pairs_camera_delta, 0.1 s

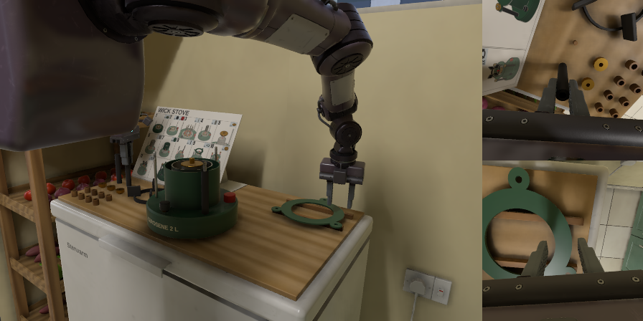R 275 116 913, 5 92 39, 91 12 -40, 43. L -402 1 1155, -2 97 25, -25 24 -94, 16. Base. Camera 407, 2 -97 -25

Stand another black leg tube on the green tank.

R: position x=+0 y=+0 z=+0 rotation rx=+0.0 ry=+0.0 rz=+0.1 | L: position x=+0 y=-4 z=-1 rotation rx=+0.1 ry=+0.0 rz=+0.0 grip=-6 | base forward=+0 left=+0 turn_left=+0.0
